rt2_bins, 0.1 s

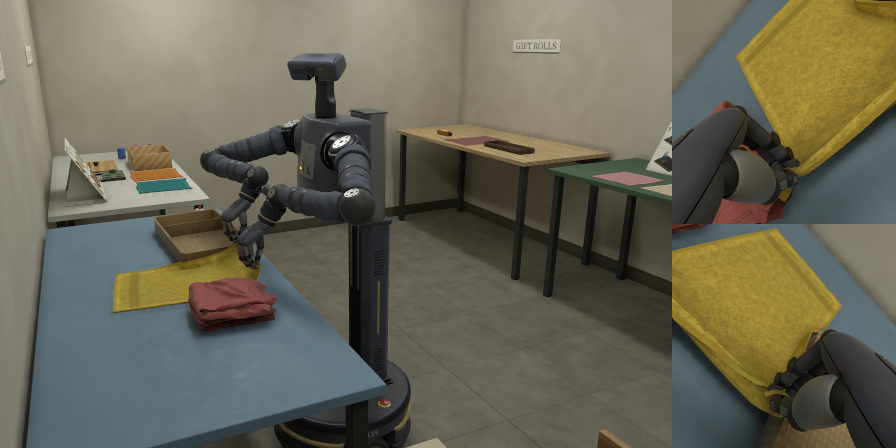R 365 -36 92, -5 -1 -100, 99 14 -5, 0, tips 14 39 124, 22 51 126, 3 50 126, -12 47 122, -28 48 109. L 378 200 91, -9 2 -100, -97 20 10, 0, tips 14 -40 125, 22 -52 126, 5 -53 126, -12 -47 122, -27 -49 109. Base. Camera 836 1815 724, -39 -87 -30, -91 42 -1

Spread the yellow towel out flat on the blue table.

0 129 128 128 129 121 129 255 128 128 128 128 128 128 128 128 128 128 128 128 128 128 128 129 128 128 126 121 126 255 128 128 128 128 128 128 128 128 128 128 128 128 128 128 128 128 128 128
